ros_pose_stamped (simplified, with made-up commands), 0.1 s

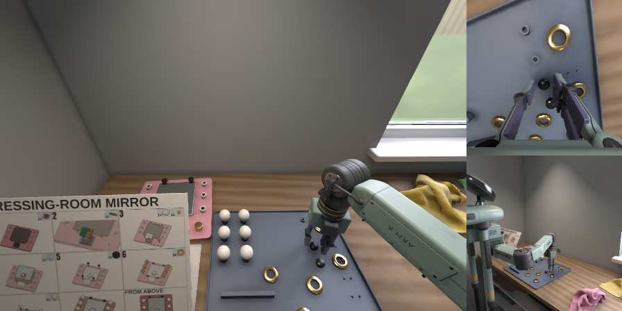R 549 -240 38, 0 0 -100, -31 -95 0, 33. Base. Camera 245 0 549, 82 0 -57, 0 -100 0
pose: {position: {x: 0.5487, y: -0.2401, z: 0.0380}, orientation: {x: -0.988, y: 0.156, z: -0.001, w: 0.001}}
gripper: {position: 0.0331}
base: {forward: 0.0000, left: 0.0000, turn_left: 0.000}

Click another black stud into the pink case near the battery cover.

pose: {position: {x: 0.5483, y: -0.2399, z: 0.0332}, orientation: {x: -0.988, y: 0.156, z: -0.001, w: 0.001}}
gripper: {position: 0.0101}
base: {forward: -0.0001, left: -0.0001, turn_left: 0.000}
